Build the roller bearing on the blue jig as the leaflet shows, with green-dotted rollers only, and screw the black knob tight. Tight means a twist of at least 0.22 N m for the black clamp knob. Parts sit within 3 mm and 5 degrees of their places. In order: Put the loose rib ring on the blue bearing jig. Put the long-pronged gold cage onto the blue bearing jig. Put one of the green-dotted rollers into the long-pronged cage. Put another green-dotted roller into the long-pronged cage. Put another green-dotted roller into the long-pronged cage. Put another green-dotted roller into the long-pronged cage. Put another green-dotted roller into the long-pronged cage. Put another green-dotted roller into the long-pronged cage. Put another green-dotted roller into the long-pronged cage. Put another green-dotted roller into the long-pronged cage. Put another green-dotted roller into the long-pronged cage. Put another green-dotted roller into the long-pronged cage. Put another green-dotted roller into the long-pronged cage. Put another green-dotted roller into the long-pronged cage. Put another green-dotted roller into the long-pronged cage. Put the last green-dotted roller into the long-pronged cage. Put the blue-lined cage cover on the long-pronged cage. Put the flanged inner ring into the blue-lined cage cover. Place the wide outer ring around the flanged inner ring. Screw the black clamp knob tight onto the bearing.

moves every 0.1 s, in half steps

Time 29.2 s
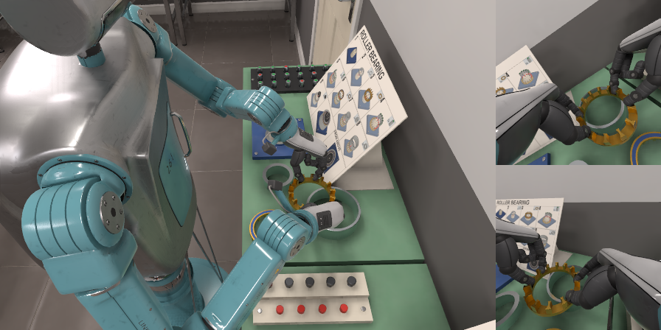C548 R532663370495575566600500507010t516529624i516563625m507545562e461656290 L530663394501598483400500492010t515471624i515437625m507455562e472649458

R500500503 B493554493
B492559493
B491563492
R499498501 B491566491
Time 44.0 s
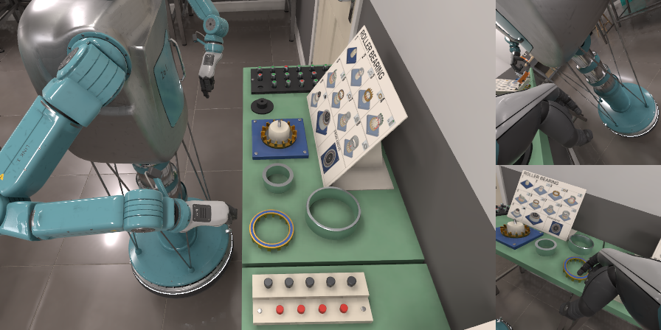C548 R473667365501591542600499500042t515507624i515586625m507544574e377626347 L457691518500600500524500597021t515478624i515427625m506456574e429606588

R455532473e471526555 L485606495
R459538478e477520547 L491606492500498500500
R468538485e484512533 L495606488500498500500
R476534491e489504521 L498602486
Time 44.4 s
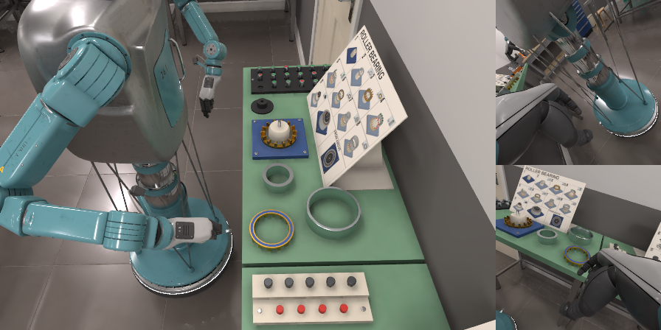C548 R465674360501591542600499500042t515507624i515586625m507544574e371630356 L455714517499600500522500597021t515478624i515427625m506456574e429621583

R483528496 L499586487501498499500
R490520498 L499564490
R494512500 L500538494
L500514497500498500500
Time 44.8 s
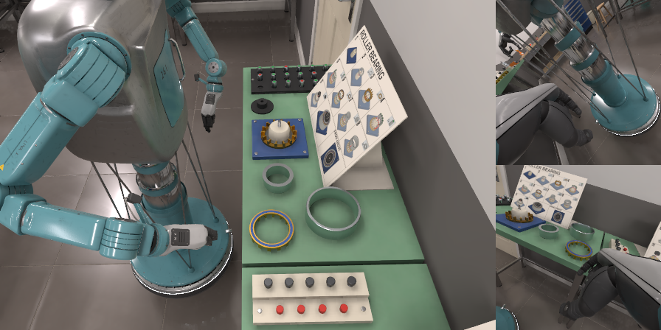C548 R462678359500591542600500500042t515507624i515586625m507544574e370630359 L454728514500600500521500598021t515478624i515427625m506457574e429632577

R500502500 L500502500
hold
hold
L500500500
R500504500 L500504500
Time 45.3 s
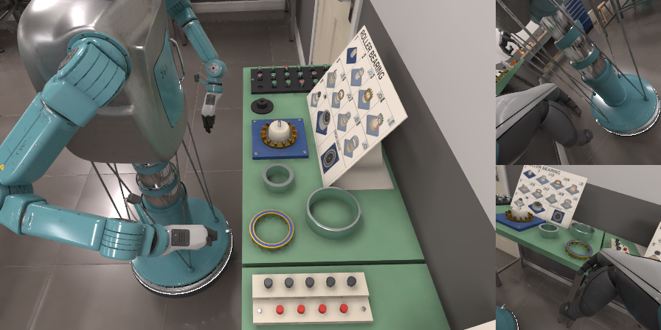C548 R462679359500591542600500500042t515507624i515586625m507544574e370630359 L454728515500600500521500598021t515478624i515427625m506457574e429632577

R500512500501500501500e503510497 L500512500e504510502
R500520500e503516497 L500520500e503520503
R500526500e501524499 L500528500e501528504
R500532500e501528501 L500534500e500534503
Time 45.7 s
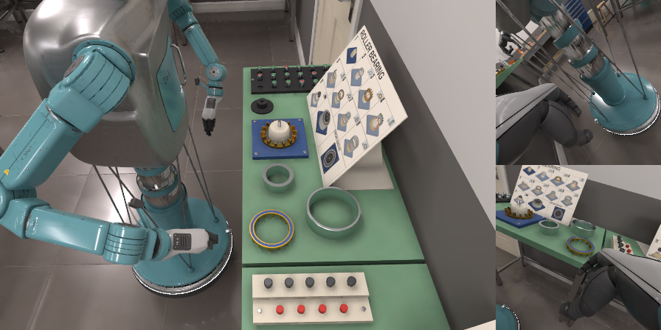C548 R462683359500590543600500500042t515507624i515586625m507544574e370633359 L454733514500600500521500598021t515478624i515427625m506457574e430636577

R500542500e503534503 L500540500e501540501
R500548500e504538504 L500546500e501544499
R500554500e505540506 L499554501e502550496
R500552500e505538506 L499552501e503548497
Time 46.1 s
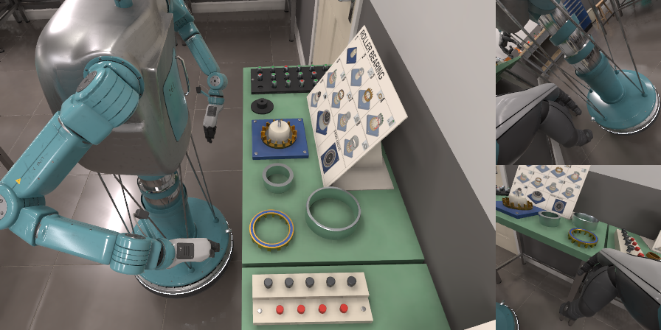C548 R462694359500590543600500500042t515507624i515586625m507544574e371641360 L454744515499600500521500598021t515478624i515427625m506457574e430645577

R500548500e504536504 L500548500e504546499
R500544500499500501500e504536504 L500544500e504542502
R500544500e504536504 L500544500e504542502
R500544500e505536506 L500544500e504542502
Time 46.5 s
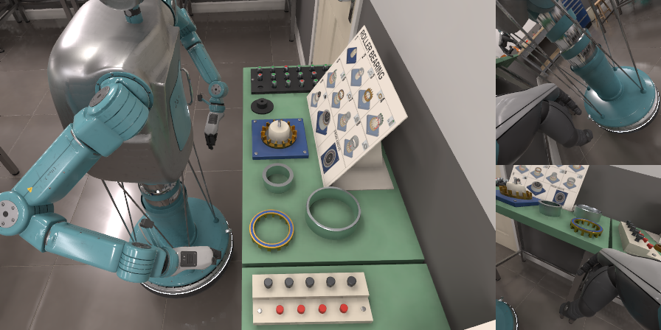C548 R462703359499591542600501500042t515507624i515586625m507544574e372648361 L454753515499600500521500598021t515478624i515427625m506457574e431654577

R500540500e505534506 L500540500e505540503
R500542500e505534506 L500542500e507540502
R500542500e505532506 L500542500e507540502
R500542500e505532506 L500540500e507540502
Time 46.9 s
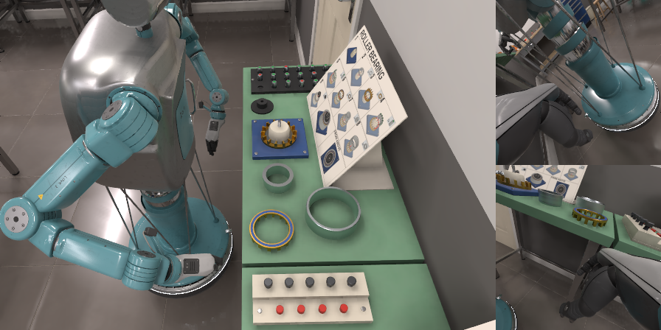C548 R462712359499591542600501500042t515507624i515586625m507544574e373656362 L454762514499600500521500598021t515478624i515427625m506457574e432663577

R500542500e507534507 L500542500e507540502
R500544500e507534507 L500544500e507540502
R500542500e507532507 L500542500e507540502
R500540500e507532507 L499540501e508538503
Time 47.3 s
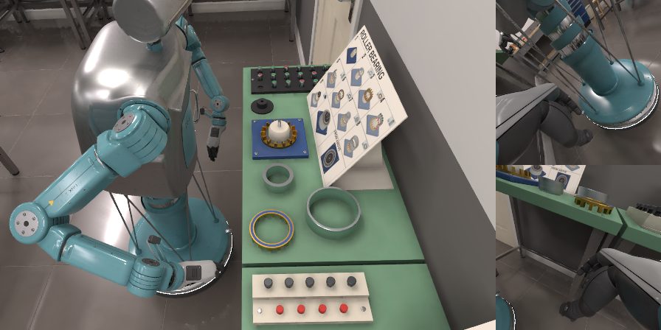C548 R462721359499591542600501500042t515507624i515586625m507544574e374662364 L454771514500600500521500598021t515478624i515427625m506457574e433671578

R500540500e507532507 L499540501e508538503
R500540500e507532507 L500540500500500503500e508540503
R500544500e508534509 L500544500e510542502
R500546500e509536510 L500546500500500500500e508542501
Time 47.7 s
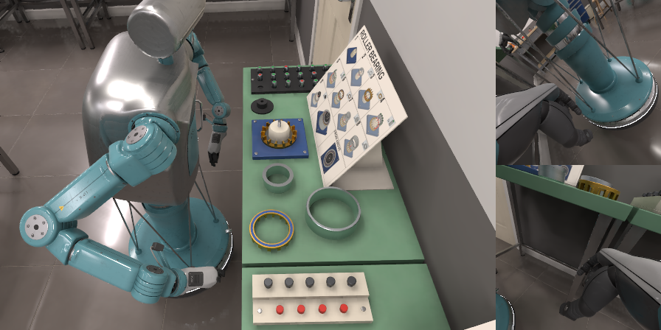C548 R462730359499591542600501500042t515507624i515586625m507544574e375669365 L454780515498600500521500598021t515478624i515427625m506457574e435679578

R500544500e508534509 L500544500e507540502
R500544500e508532509 L499544499e510540502
R500540500e509532510 L499542499e511538504
R500540500e509532510 L500540500e510538502
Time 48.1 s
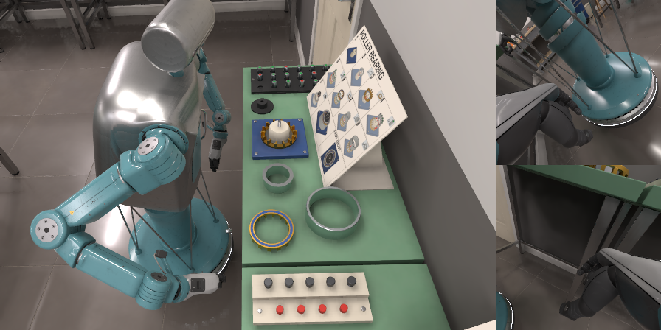C548 R462739359499591542600501500042t515507624i515586625m507544574e377676368 L454789514499600500521500598021t515478624i515427625m506457574e437688579

R500542500e509532510 L501542501e508538503
R500544500e509534510 L500542500e510540502
R500544500e511534512 L500544500e510540502
R500540500e511532512 L500540500e511538504
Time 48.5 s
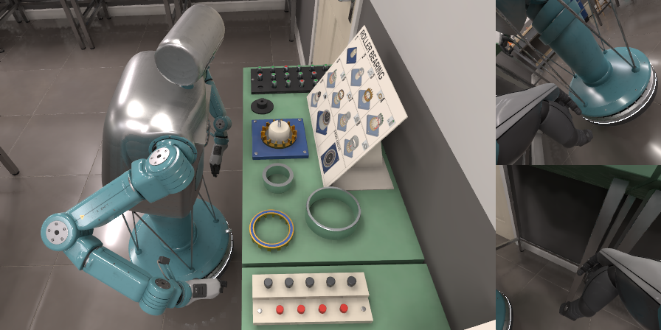C548 R462748359499591542600501500042t515507624i515586625m507544574e379683370 L454798515499600500521500598021t515478624i515427625m506456574e439696579

R500542500e511534512 L500542500e511538504
R500542500e512534513 L503542500e513538502
R500542500e512534513 L503542500e513538502
R500542500e512534513 L500542500e513538502
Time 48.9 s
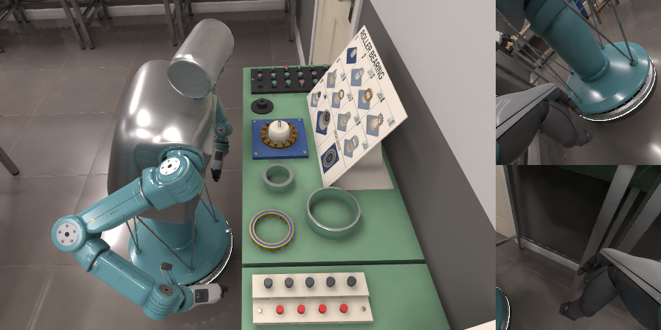C548 R462756359499591542600501500042t515507624i515586625m507544574e381690373 L454806515499600500521500598021t515478624i515427625m506457574e442704580

R500540500e512532513 L500540500e511536504
R500532500e512528513 L500532500e512532505
R500524500e509524513 L500524500e512524508
R500518500501500499500 L503518500500500497500e510516505
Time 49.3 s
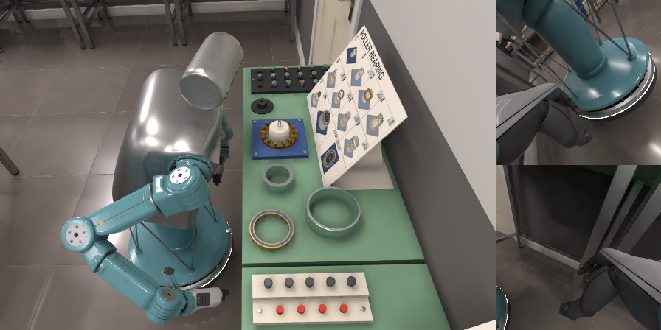C548 R462763359499591542600501500042t515507624i515586625m507544574e384696375 L454812515499600500521500598021t515478624i515427625m506457574e444710581

L503510500
hold
hold
hold
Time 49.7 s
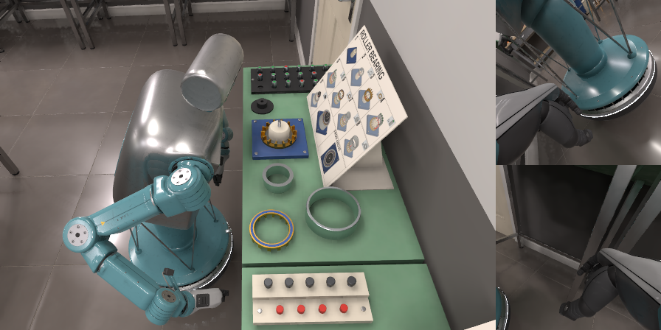C548 R462763359500591543600500500042t515507624i515586625m507544574e384697376 L454813515500600500521500598021t515478624i515427625m506456574e445711581

R500502500 L511504482501498504500t500504500i500496500
L524506463499496508500t500509500i500491500
L541510440501492513500t500514500i500486500
L550512424500490516500t500517500i500484500
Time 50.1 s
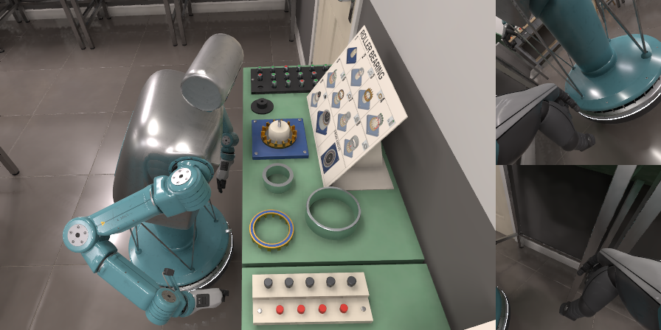C548 R462763359500591542600500500042t515507624i515586625m507544574e384697376 L460815505493600500517501599038t515489624i515415626m506457574e445718577

L555512411500490518500t500518500i500483500
L555514409502490520500t500516500i500487500
L546516414502488520500t500514499i500488498
L535518421501486523500
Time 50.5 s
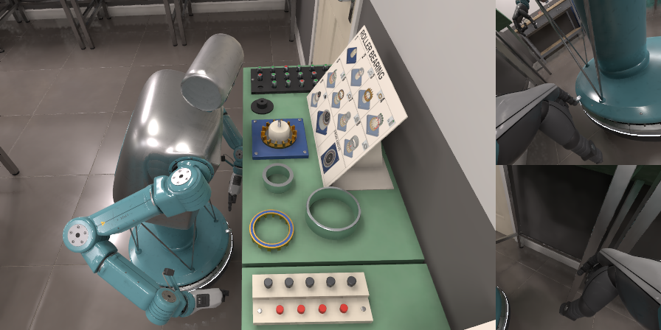C548 R462763359500591542600500500042t515507624i515586625m507544574e384697376 L470818487479598500509502600068t515510624i515397625m506457574e450733563

L521518433503484527500
L515516444504480529500
L510516451505478530500
L506518452505478530500
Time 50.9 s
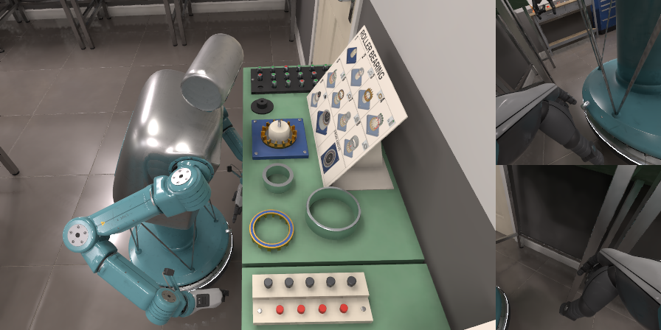C548 R462763359500591542600500500042t515507624i515586625m507544574e384697376 L472821476459591498494499600071t515512623i515395624m506457574e455742551

L501520453504480531500
L501520453504480531500
L499520453504480531500
L499520453505480530500
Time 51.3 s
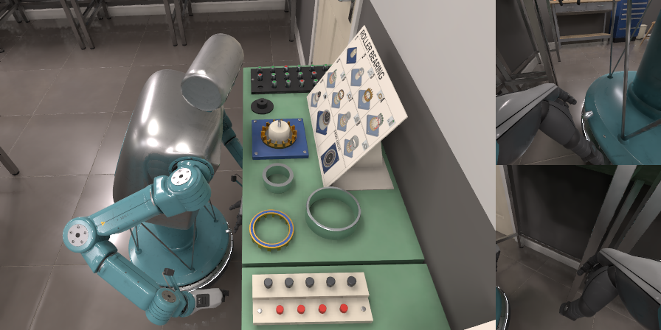C548 R462763359500591542600500500042t515507624i515586625m507544574e384697376 L471825465440579494481493598071t515512623i515395624m506457574e459747539

L497520457505480527500
L498516464504482526500
L499510477
L501504492501496504500
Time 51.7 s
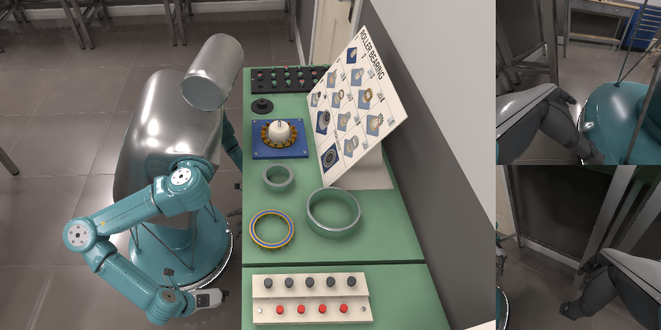C548 R462763359500591542600500500042t515507624i515586625m507544574e384697376 L470827459429570489473487595071t515512623i515395624m506457574e462749530

hold
hold
hold
L492514497496502498500
L485526495489502496500
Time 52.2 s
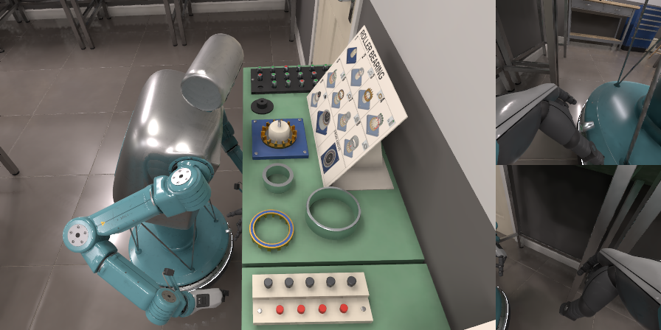C548 R462763359500591542600500500042t515507624i515586625m507544574e384697376 L470828459430570488473488595071t515512623i515395624m506457574e461749529

L486528496
L493524498t500494501i500502501
L500516500t500492501i500504501
Lt500492501i500504502
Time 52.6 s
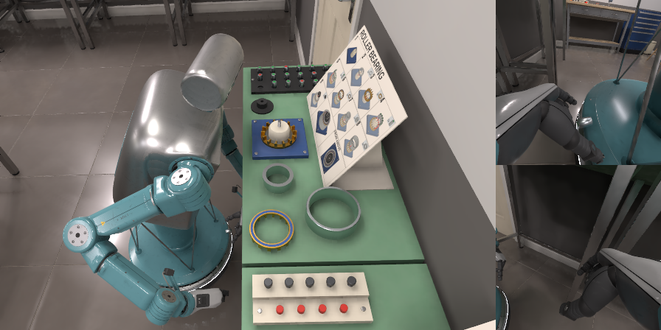C548 R462763359500591542600500500042t515507624i515586625m507544574e384697376 L468833458430570486473492596064t515506624i515397625m506457574e461750525

L500502500t500494500i500506501
Lt500495500i500506500
Lt500496500i500502500
Lt500495500i500500499
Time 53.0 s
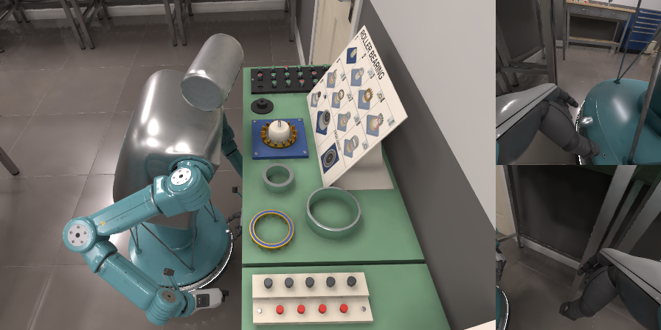C548 R462763359500591543600500500042t515507624i515586625m507544574e384697376 L468833458430570486473492596054t515499624i515404626m506457574e462750525

Lt500495500i500503500
Lt500495500i500504500
Lt500495500i500504500
Lt500495500i500503500
Lt500496500i500504500
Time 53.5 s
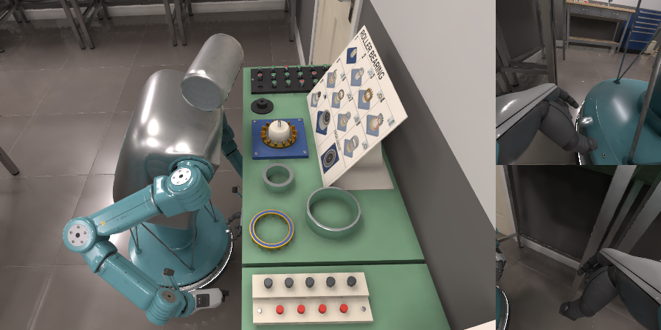C548 R462763359500591543600500500042t515507624i515586625m507544574e384697376 L468833458430570486473492596045t515492624i515408626m506457574e462750525

Lt500496500i500504500
Lt500496500i500504500
Li500504500
Lt500497500i500504500
Lt500497500i500505500
Li500505500
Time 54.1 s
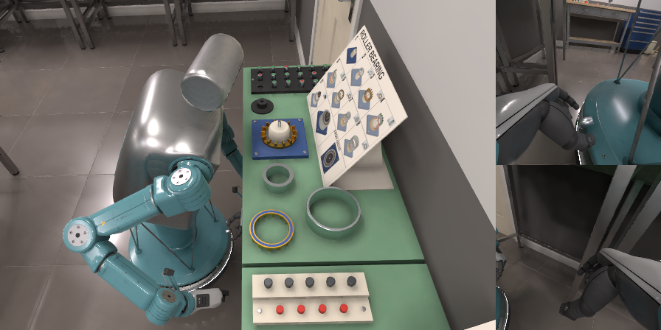C548 R462763359500591543600500500042t515507624i515586625m507544574e384697376 L468833458431571486473492596036t515485624i515412625m506457574e462750525

Lt500498500i500505500
Lt500498500i500505500
Lt500497500i500505500
Li500505500
Lt500497500i500505500
Lt500497500i500506500
Lt500497500
Lt500497500
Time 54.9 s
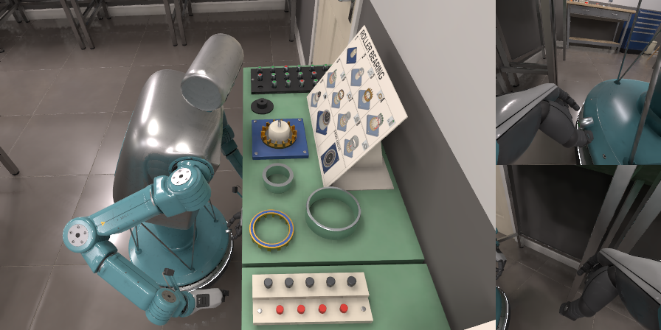C548 R462763359500591543600500500042t515507624i515586625m507544574e384697376 L468833458431571485472493596028t515479624i515415625m506457574e461750525

Lt500497500i500501500
Lt500497500
Lt500497500
Lt500497500i500501500
Lt500497500
Lt500497500
Lt500497500
Lt500497500
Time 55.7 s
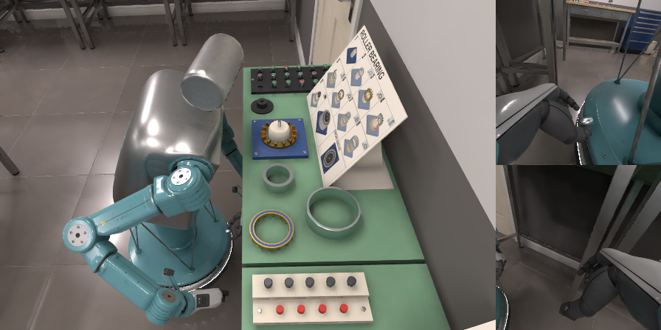C548 R462763359500591543600500500042t515507624i515586625m507544574e384697376 L468833458431571485472493596022t515472624i515415625m506457574e461750525

Lt500497500
Lt500497500
Lt500497500
hold
Lt499497500
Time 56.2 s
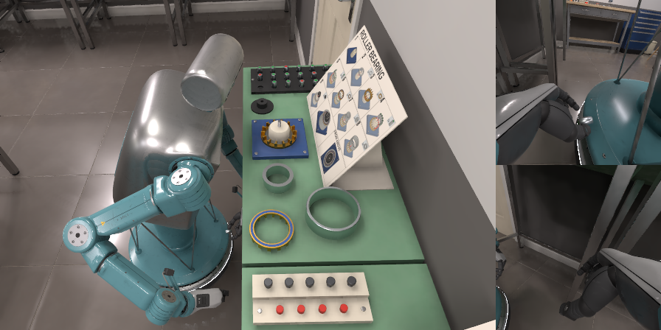C548 R462763359500591543600500500042t515507624i515586625m507544574e384697376 L468833458431571486472493596018t516469624i515415625m506457574e461750525

hold
Lt500497500
Lt500497500
Lt500497500
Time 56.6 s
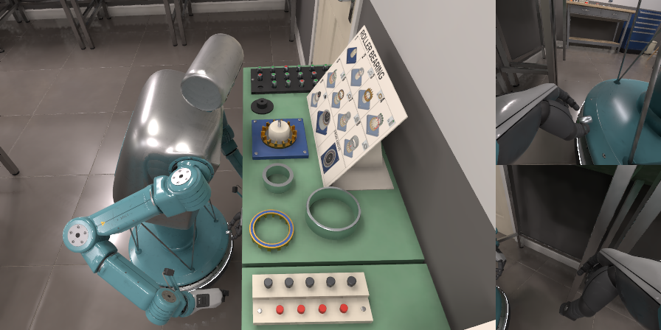C548 R462763359500591543600500500042t515507624i515586625m507544574e384697376 L468833458431571485472493596015t515466625i515415625m506457574e461750525

Lt500497500
Lt500496500
hold
Lt500496500
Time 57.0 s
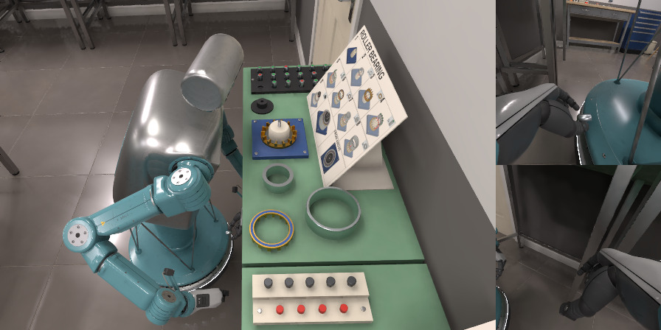C548 R462763359500591543600500500042t515507624i515586625m507544574e384697376 L468833458431571486472493596011t515462625i515415625m506457574e461750525

Lt500496500
Lt500496500
Lt500495498i500508500
Lt500499500i500502501
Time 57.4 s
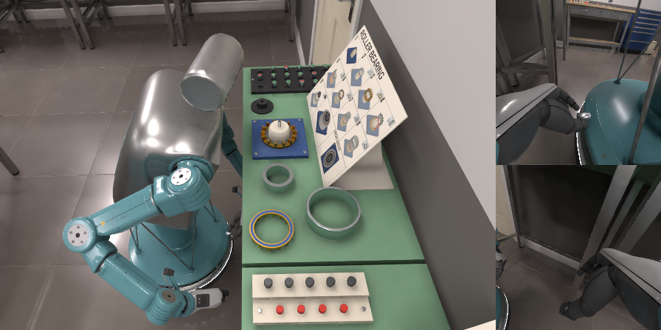C548 R462763359500591543600500500042t515507624i515586625m507544574e384697376 L468833458431571485472493596006t515457624i515415625m506457574e461750525

Li500506500
Lt500501501
Li500504500
Li500505500
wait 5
Lt500500499i501502500
Lt501490495i501512499m500500498
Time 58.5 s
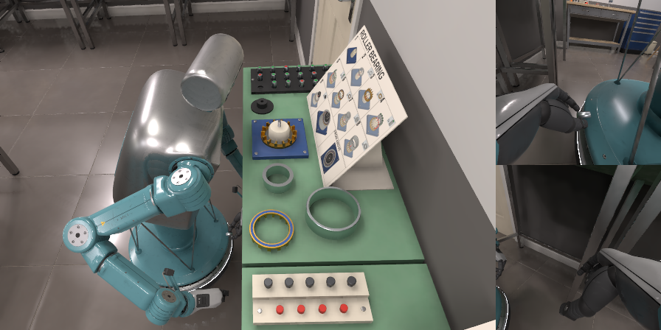C548 R462763359500591543600500500042t515507624i515586625m507544574e384697376 L468833458431571485472493596005t515457625i515417625m506457574e461750525

Lt499500500i501504500m501500500
Lt499502501i500505500m500500501
Li500505500m500500501
Lt500502501
hold
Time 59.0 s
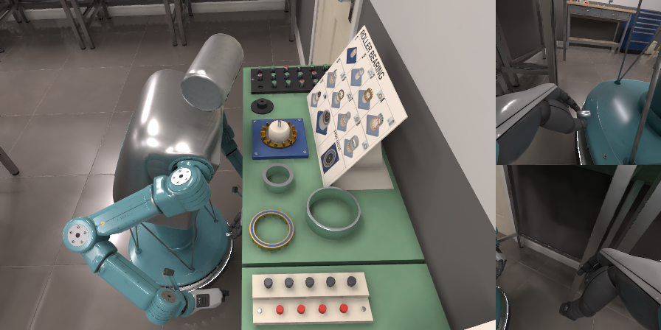C548 R462763359500591543600500500042t515507624i515586625m507544574e384697376 L468833458431571485472493596004t515457625i515419625m506457574e461750525

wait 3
Lt501494498i501507500m500500499
Lt502485493i502517498m500500497
Lt500501500i500504500m500500501
Lm500500501
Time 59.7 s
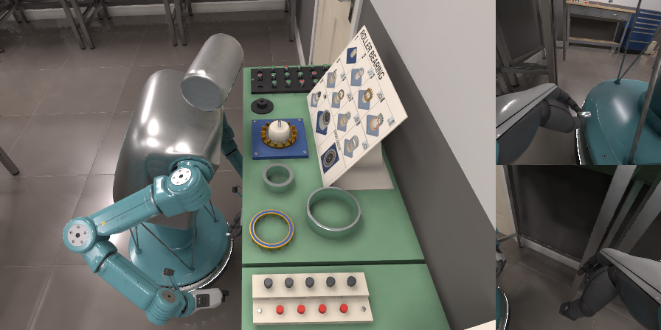C548 R462763359500591543600500500042t515507624i515586625m507544574e384697376 L468833458431571485472493596000t515452623i516424625m506457573e461750525

Lt501494498i500509499m500500499
Lt503482492i502520496m500500497
Lt503477489i503525494m500500497
Lt502481490m500500497
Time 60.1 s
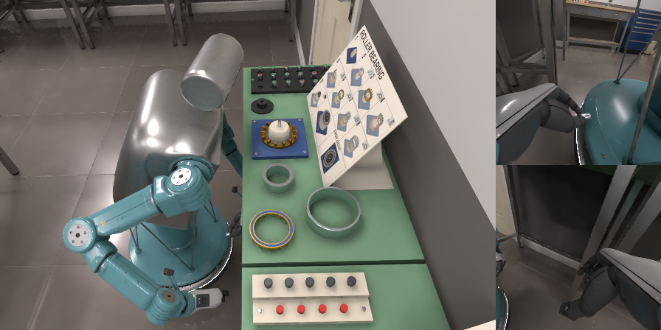C548 R462763359500591543600500500042t515507624i515586625m507544574e384697376 L468833458430570486473493596000t516451622i516428625m506456571e461750525

Lt502481491i502523494m500500497
L499500501t500482492m500500497
L497494500m500500497
L494494500t500483492i501518494m500500497
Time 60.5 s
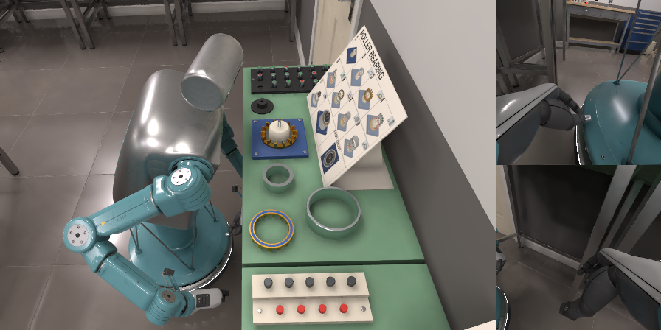C548 R462763359500591543600500500042t515507624i515586625m507544574e384697376 L468832458430570486473493596000t517447622i517433625m506456568e461750526

L492494499
L492496499t502482492i501518494m500500497
Lt501486494i501513496m500500497
L499502499t501492496i501508498m500500497
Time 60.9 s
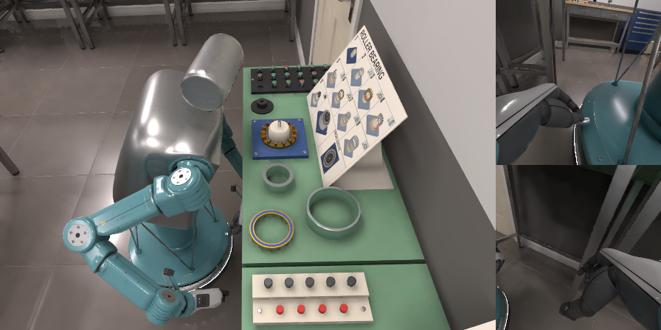C548 R462763359500591543600500500042t515507624i515586625m507544574e384697376 L467831458431571486473492596000t516445621i516435624m506455565e460750527

Lt499505502i499501501m500501509
Lt499503501i499503500m500501508
Li499500500m500501508
Lt500497499i501504499m500500501
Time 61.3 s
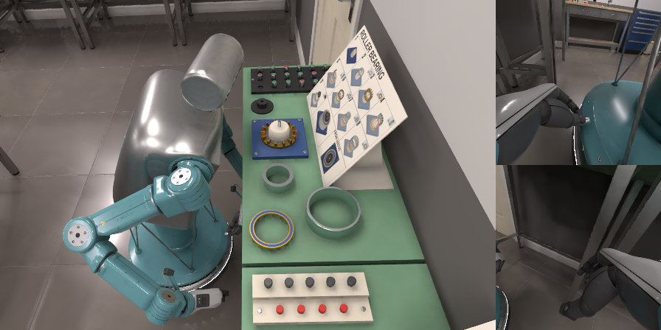C548 R462763359500591543600500500042t515507624i515586625m507544574e384697376 L466831458430570486473492596000t516448623i516435625m506457573e460750527

Lt500496499i501505499m500500499
Lt500495498m500500497
Lt499494497i500507498
Lt499492497m500500497
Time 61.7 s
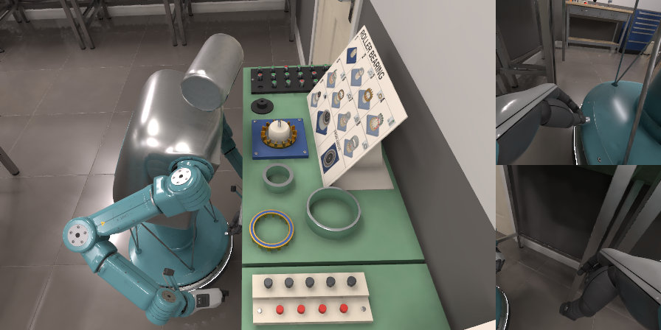C548 R462763359500591543600500500042t515507624i515586625m507544574e384697376 L467831458430570486473493596000t517449623i516435625m506456570e460750527

L499500501t499494498m500500498
L499492501t498515503i499493502m500500501
L500482500499502499500t498540505i499471502m500501504
L500480497495510494500t496561500i499462500m500501504
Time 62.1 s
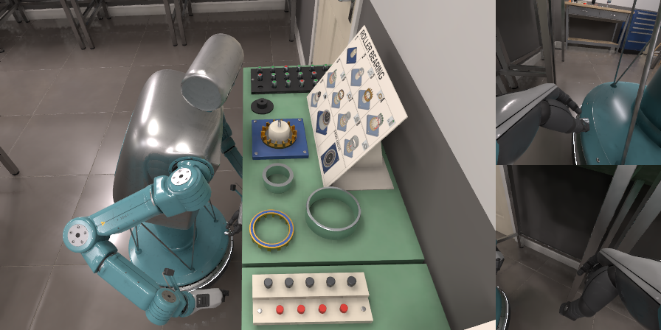C548 R462763359500591543600500500042t515507624i515586625m507544574e384697376 L466828458431571486474493596022t515473628i515416628m506456572e459749529

L502486496491520490500t500548497m500500503
L503492497487526485500t501528495i500486497m500500502
L502494496484530482500i501494498
L500494497484530482500
